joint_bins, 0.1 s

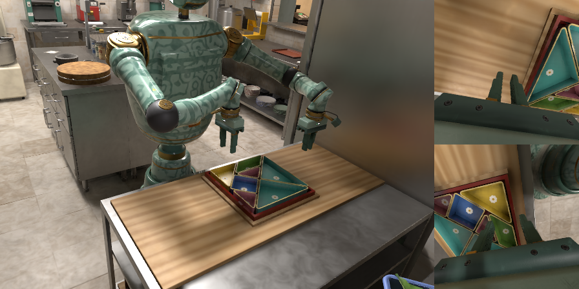R joints 74 13 -88 114 106 -119 57, 338 6 134, 6 0 -100, -99 13 -6, 50. L joints 62 43 -58 92 107 -121 -106, 505 270 129, 0 0 -100, -14 -99 0, 16. Torso joints 356. Base. Camera 1041 -746 681, -63 62 -47, 67 74 8

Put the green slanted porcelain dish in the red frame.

130 143 130 141 132 128 126 117 128 128 128 128 128 128 128 37 128 128 128 128
